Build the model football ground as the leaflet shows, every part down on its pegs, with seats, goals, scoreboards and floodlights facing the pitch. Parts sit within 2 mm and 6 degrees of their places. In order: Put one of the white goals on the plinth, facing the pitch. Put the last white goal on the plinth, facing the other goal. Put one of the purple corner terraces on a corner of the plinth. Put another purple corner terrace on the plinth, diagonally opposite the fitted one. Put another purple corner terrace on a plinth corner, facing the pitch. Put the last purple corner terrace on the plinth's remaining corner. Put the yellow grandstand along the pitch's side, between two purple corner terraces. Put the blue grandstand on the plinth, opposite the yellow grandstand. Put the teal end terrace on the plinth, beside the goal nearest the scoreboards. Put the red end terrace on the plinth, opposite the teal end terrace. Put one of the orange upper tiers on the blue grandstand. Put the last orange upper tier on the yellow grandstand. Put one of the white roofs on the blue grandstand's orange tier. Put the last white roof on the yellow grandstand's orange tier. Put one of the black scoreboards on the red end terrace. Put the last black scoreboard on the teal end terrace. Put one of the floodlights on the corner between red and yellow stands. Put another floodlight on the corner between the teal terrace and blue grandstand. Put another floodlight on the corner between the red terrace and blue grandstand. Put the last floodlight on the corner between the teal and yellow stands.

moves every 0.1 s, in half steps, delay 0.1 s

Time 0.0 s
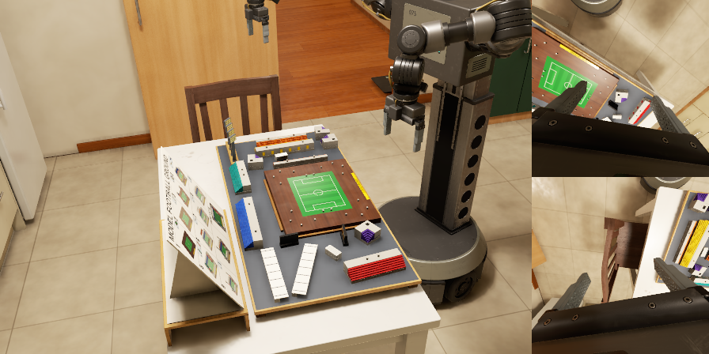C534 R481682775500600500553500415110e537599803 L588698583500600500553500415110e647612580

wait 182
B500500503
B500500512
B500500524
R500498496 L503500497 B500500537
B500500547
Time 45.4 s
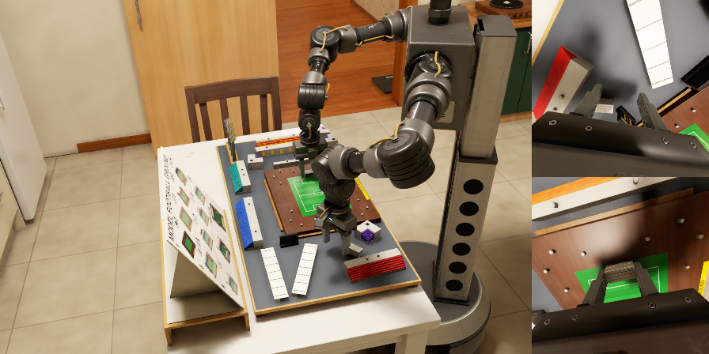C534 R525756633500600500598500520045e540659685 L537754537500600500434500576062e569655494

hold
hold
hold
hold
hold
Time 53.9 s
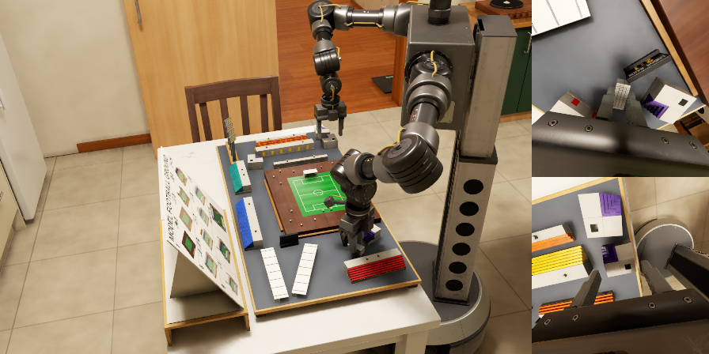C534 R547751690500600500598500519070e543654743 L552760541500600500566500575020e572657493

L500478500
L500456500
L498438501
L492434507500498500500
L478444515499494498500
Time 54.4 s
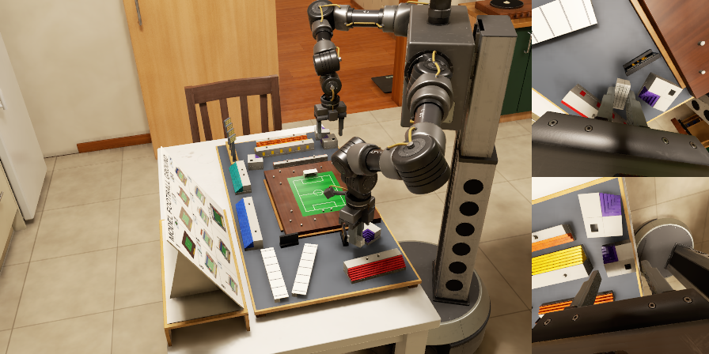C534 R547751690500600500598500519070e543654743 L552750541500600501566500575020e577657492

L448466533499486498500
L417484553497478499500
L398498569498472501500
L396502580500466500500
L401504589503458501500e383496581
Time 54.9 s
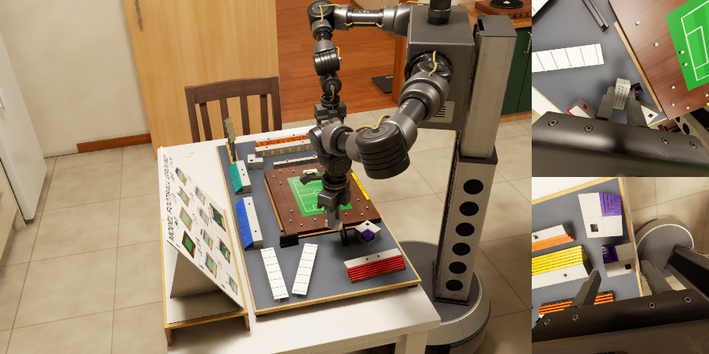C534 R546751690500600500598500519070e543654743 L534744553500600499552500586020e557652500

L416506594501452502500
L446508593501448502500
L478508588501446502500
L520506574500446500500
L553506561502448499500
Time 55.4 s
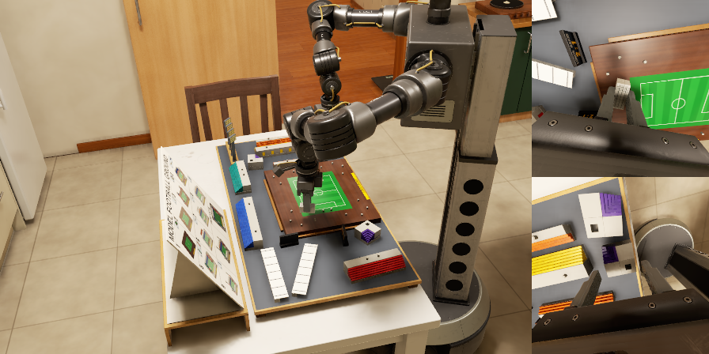C534 R546751690500600500598500519070e543654743 L519746575500600500511500599020e532652520

L571510546502456499500
L570514531500468500500
L549518517500480500500
L527520509500488500500e490514512
L511514502e496506506
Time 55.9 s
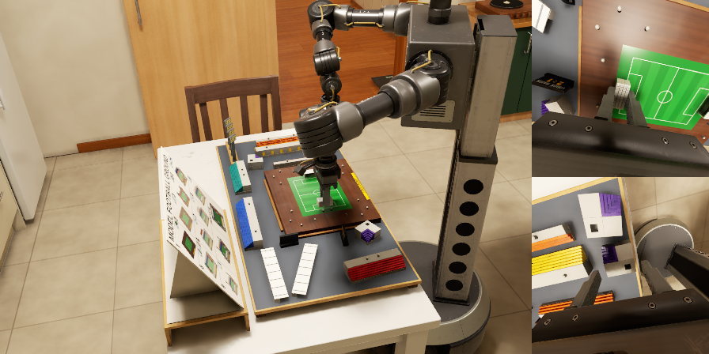C534 R547751690500600500598500519070e543654743 L534749584500600500481500598020e524656529

hold
hold
hold
hold
hold
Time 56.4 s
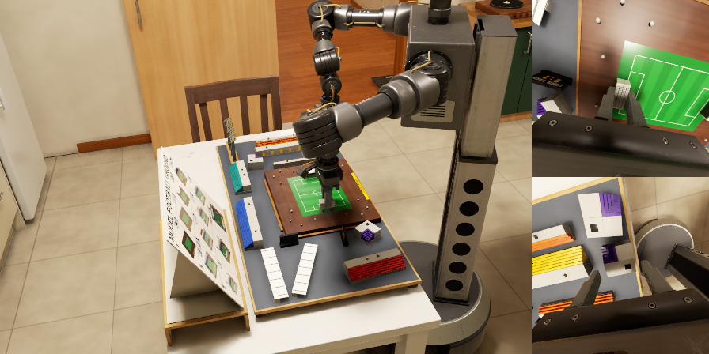C534 R547751690500600500598500519070e543654743 L535751584500600500480500598020e524657530

hold
L500500500
hold
hold
hold
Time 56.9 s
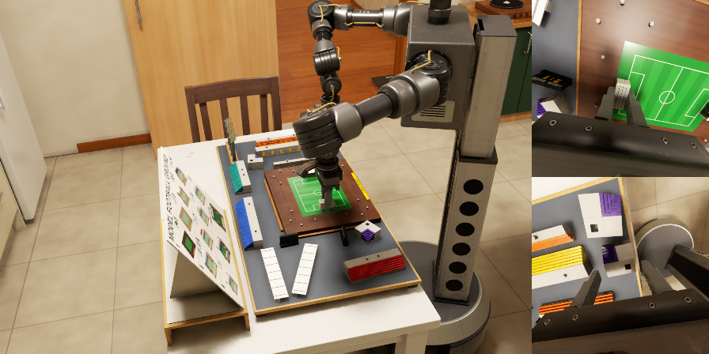C534 R547751690500600500598500519070e543654743 L535751584500600500480500598020e524657530

L500502500
L503508501
L503512501
L503512501
L500510500501500502500
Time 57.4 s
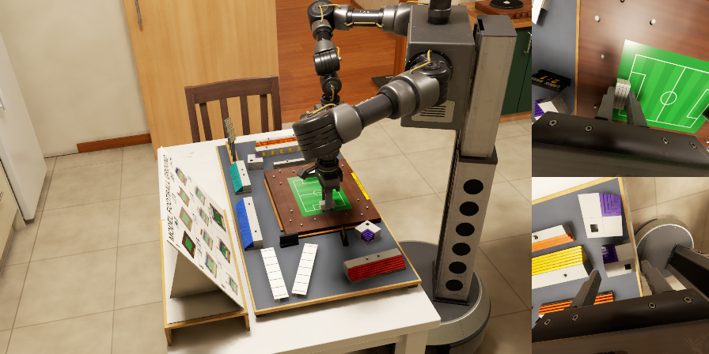C534 R547751690500600500598500519070e543654743 L535752585500600500480500598020e524658531

L500510500
L500510500
L500510500
L500508500
L500506500
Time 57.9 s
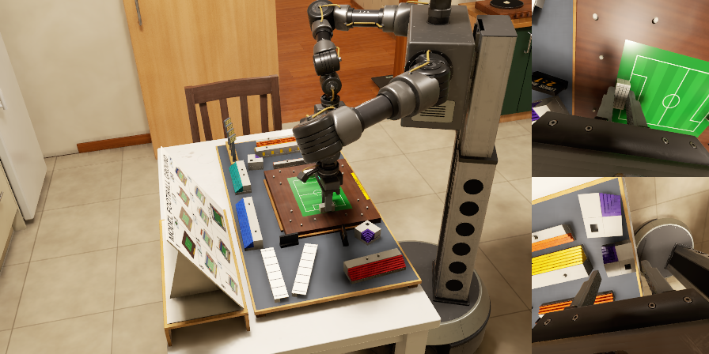C534 R547751690500600500598500519070e543654743 L535755584499600500480500598020e524660530

hold
hold
hold
hold
hold
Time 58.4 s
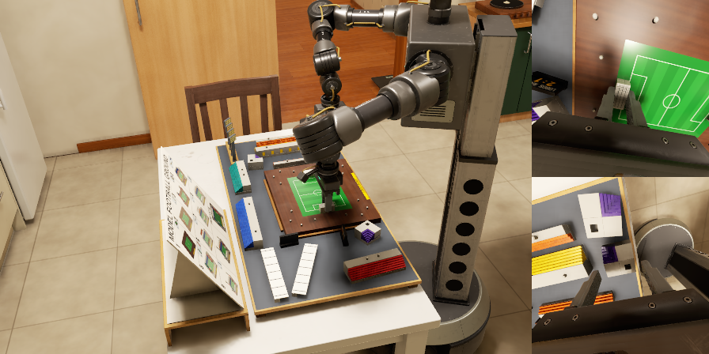C534 R547751690500600500598500519070e543654743 L535755584500600500480500598020e524661530

hold
hold
hold
hold
hold
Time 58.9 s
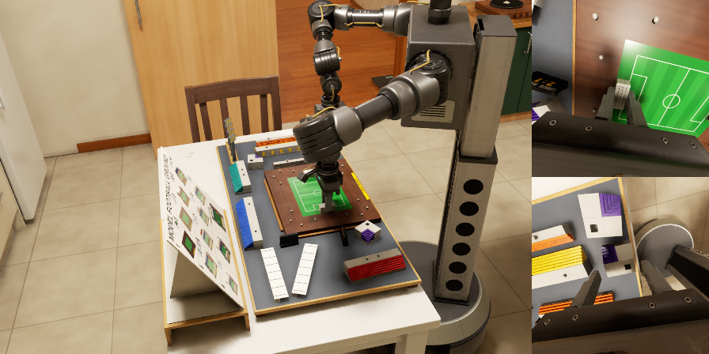C534 R547751690500600500598500519070e543654743 L535755584500600500480500598020e524661530

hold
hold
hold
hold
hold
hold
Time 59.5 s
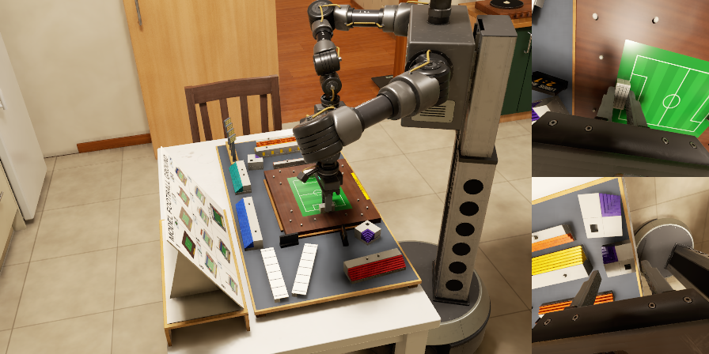C534 R547751690500600500598500519070e543654743 L535755584500600500480500598020e524661530

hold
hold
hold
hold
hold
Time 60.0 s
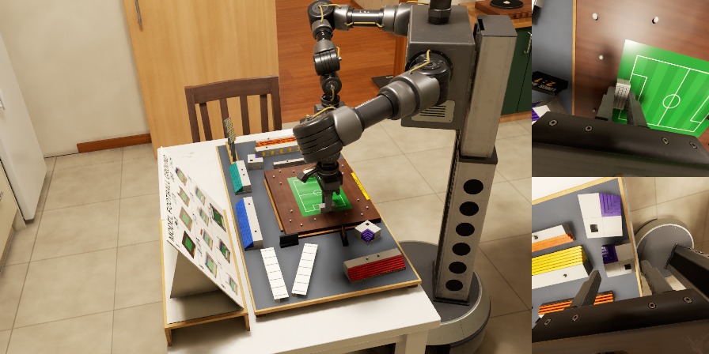C534 R547751690500600500598500519070e543654743 L535755585500600500480500598020e524661530

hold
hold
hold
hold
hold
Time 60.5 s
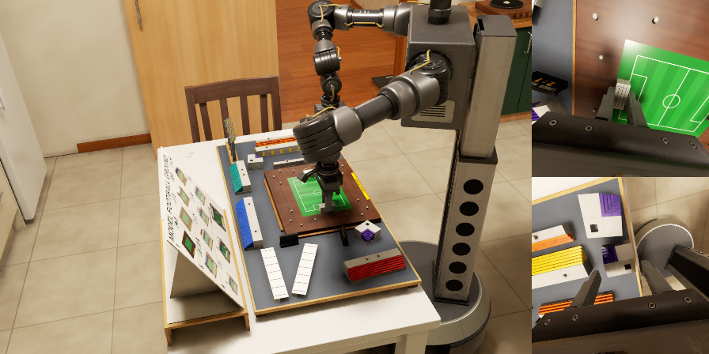C534 R547751690500600500598500519070e543654743 L535755585500600500480500598020e524661530

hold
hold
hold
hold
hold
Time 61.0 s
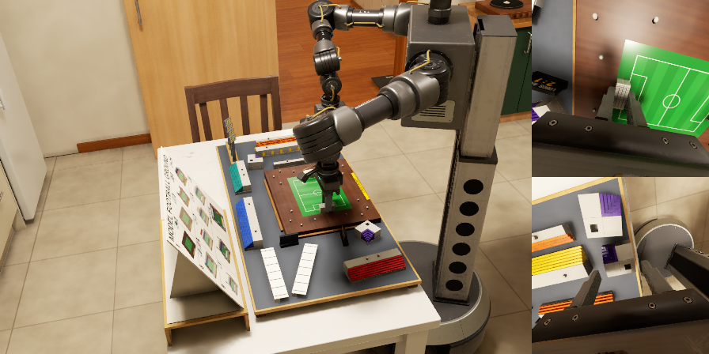C534 R547751690500600500598500519070e543654743 L535755585500600500480500598020e524661530

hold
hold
L500504500
hold
hold
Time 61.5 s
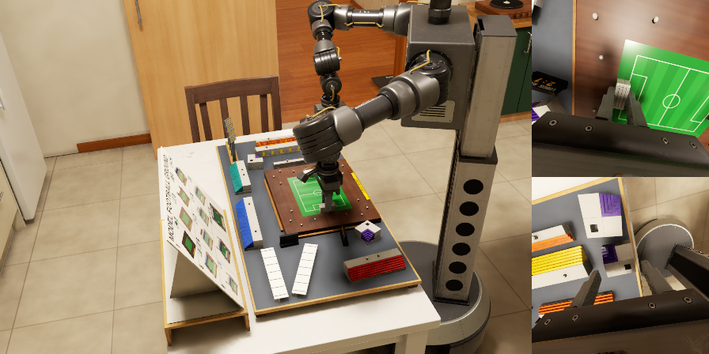C534 R547751690500600500598500519070e543654743 L535755585500600500480500598020e524661530

hold
hold
hold
hold
hold
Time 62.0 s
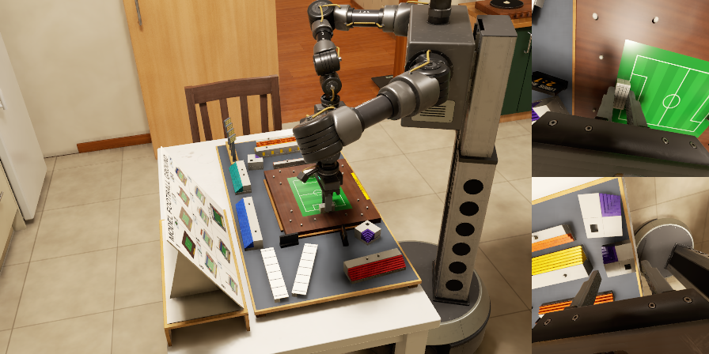C534 R547751690500600500598500519070e543654743 L535755585499600500480500598020e524661530

hold
hold
hold
R500508500500502500500
R499518498
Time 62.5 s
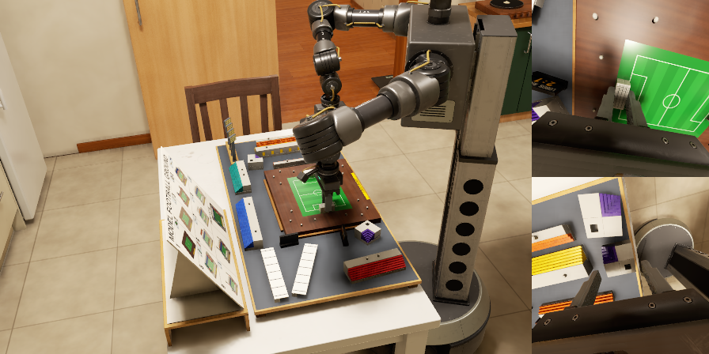C534 R547751690500600500598500519070e543654743 L535755585499600500480500598020e524661530

R499530498
R498536501
R500534500
R500524500
R500512500
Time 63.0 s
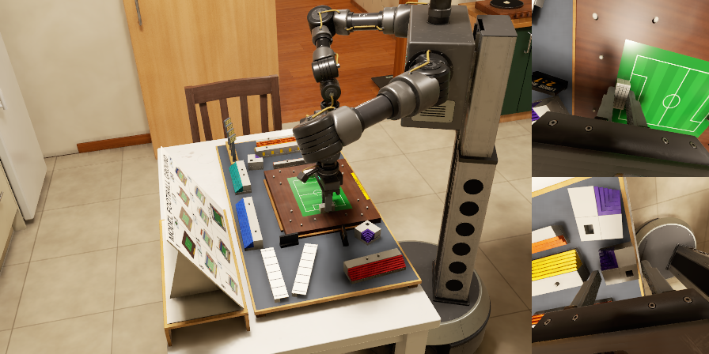C534 R546758690500600500598500518070e543660743 L535755585500600500480500598020e524661530

R500504500
hold
R500500500500500500460 L500504500500500500510
R500500500500500500460 L500504500500500500505
R500500500500500500460
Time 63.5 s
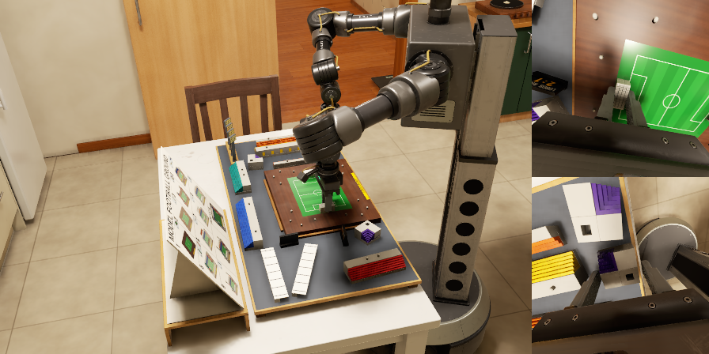C534 R546759690500600500598500519070e543662743 L535755585500600500480500598021e524661531

R500500500500500500460
R500500500500500500460
R500500500500500500490
R500500500500500500490
R500500500500500500490
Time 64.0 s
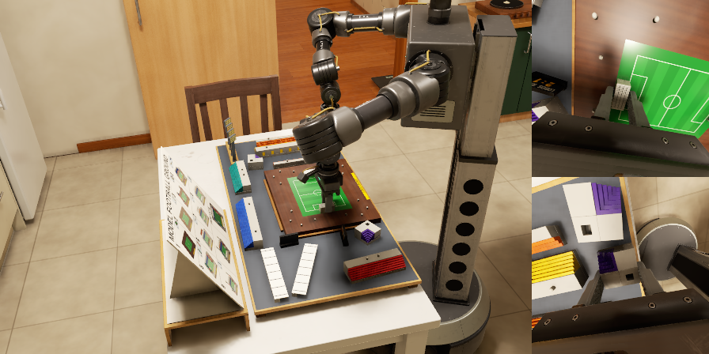C534 R546760690500600500598500519054e543662743 L535756585499600500480500598025e524661531

hold
hold
hold
hold
R500490500 L500492500
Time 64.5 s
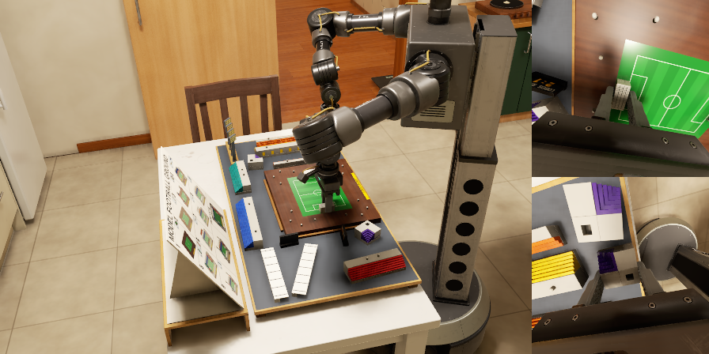C534 R546760690500600500598500519054e543662743 L535756584499600500480500598025e524661531

R500480500 L500482500
R500460500 L500466500500502500500
R502444499500498500500 L499452503500504500539
R502438495500492500500 L490438508500518500500e494446507
R502446484500482500500 L482432513500534500500e492426514
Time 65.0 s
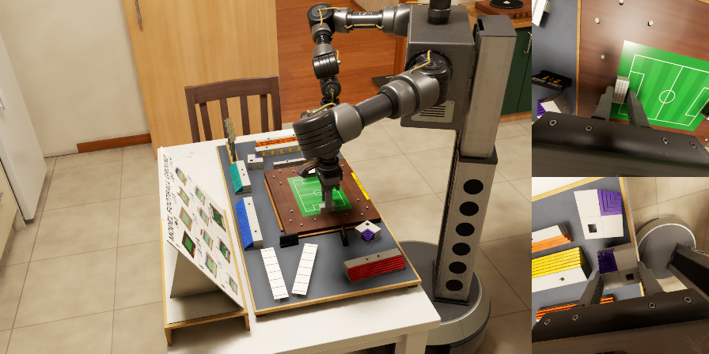C534 R546752690500600500598500519054e543656744 L534749585499600500481500598025e524657530

R505466468502464499500 L471430520499548498500e493424520
R507486450502446499500 L464432524499556498500e494434519
R509498439500432500500 L465442522499554498500e496446519
R509502434500428500500 L474454516500544500500e499446515
R510504436500428500500 L481468512500532500500e501458515
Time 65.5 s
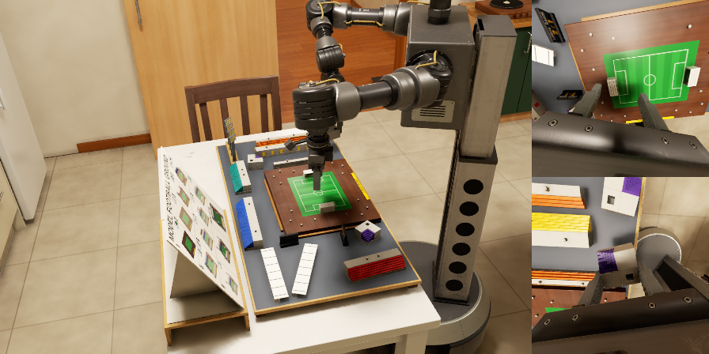C534 R548745680500600501585500553054e540649734 L527732589500600500521500598064e522640534

R510504436500428500500 L488478509500522500500
R510504436500428500500e489494431 L495488504
R509504434500428500500 L498496501
R509504434500428500500
R510504436498428501500
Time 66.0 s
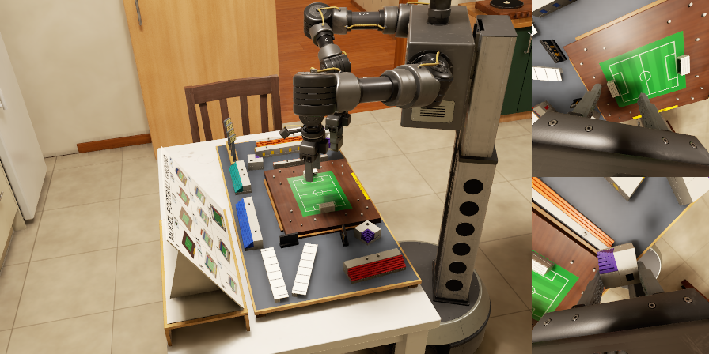C534 R550746664500600501537499593054e537649716 L525727591500600500537500593064e523633536

R509508441498432501500
R509512450500442500500
R506516466500460500500
R504518481500478500500
R502512493
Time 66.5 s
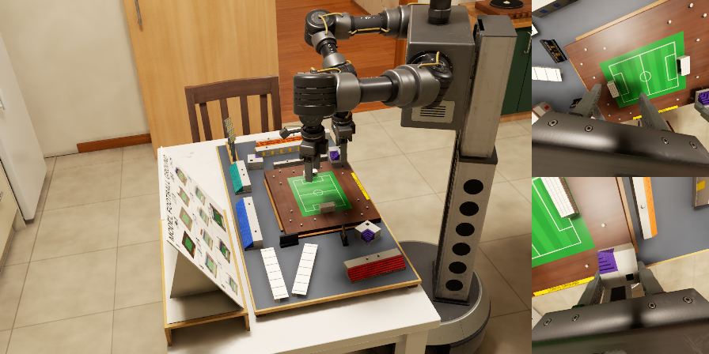C534 R553749650500600501484499599054e537651701 L525727591500600500537500593064e522634536

hold
R500500500
hold
hold
hold
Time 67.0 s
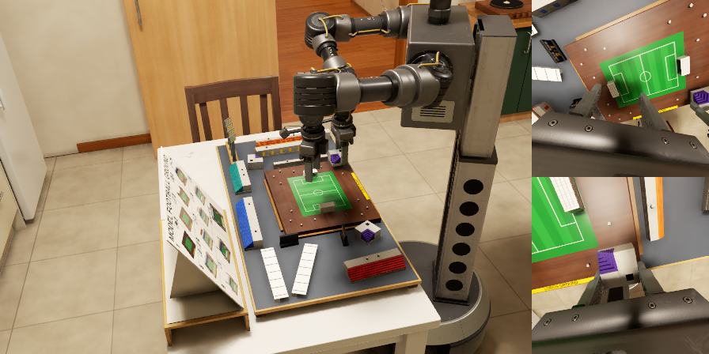C534 R553750649500600500481499598054e537652700 L525727591500600500537500593064e523634536

hold
hold
hold
hold
hold
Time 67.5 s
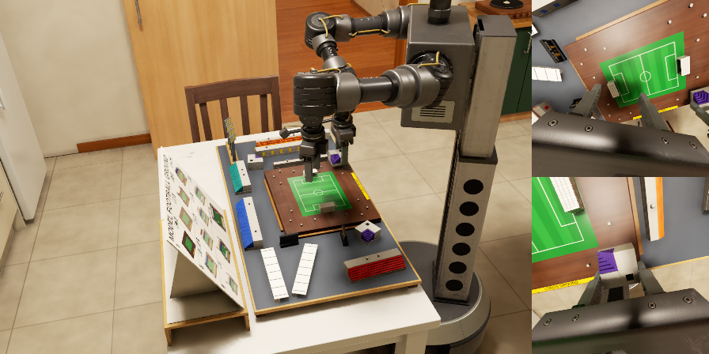C534 R553750649500600500481499598054e537652700 L525727591500600500537500593064e523634536

R498502501498498501500
R498506501
R498510501
R500512500
R500510500
